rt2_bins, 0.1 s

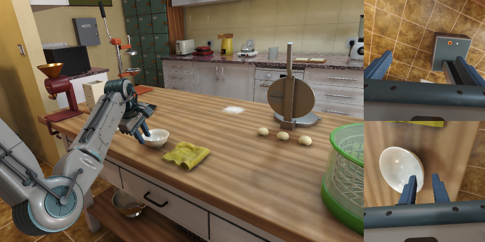R 534 -394 61, 38 -5 -92, -91 13 -39, 26. L 451 379 335, 0 0 -100, 0 -100 0, 110. Camera -95 -826 427, 84 38 -38, 38 -92 -6

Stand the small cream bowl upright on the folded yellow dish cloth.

0 130 128 123 128 128 128 195 128 128 128 128 128 128 0
